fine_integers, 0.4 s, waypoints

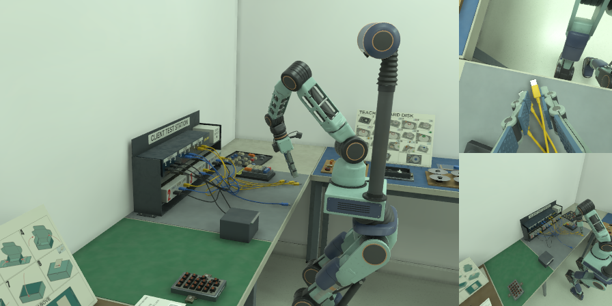R 294 -220 869, -34 -17 -93, -45 89 0, 20. Base. Camera -86 1823 1536, 31 -91 -27, -94 -33 2
29353,-21991,86864,6374,-26888,1188,1971,0,0,0

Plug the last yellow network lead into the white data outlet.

28098,-22717,85179,6404,-26871,1194,1972,18,-1,1
